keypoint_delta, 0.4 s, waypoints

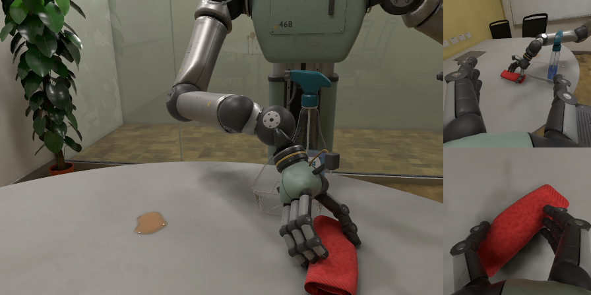R 171 366 532, 33 71 -62, -79 -15 -59, 92, tips 0 -59 145, 23 51 146, 0 51 146, -23 51 146. L 456 110 673, -95 15 -27, -23 24 94, 126, tips 0 76 145, 23 -74 147, 0 -74 147, -23 -74 147. Camera 392, -1 34 94, 100 3 0

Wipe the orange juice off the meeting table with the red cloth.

R500501500487498491511502509t500508500i500492500m500492500r500492500 L500500500500500500500499500
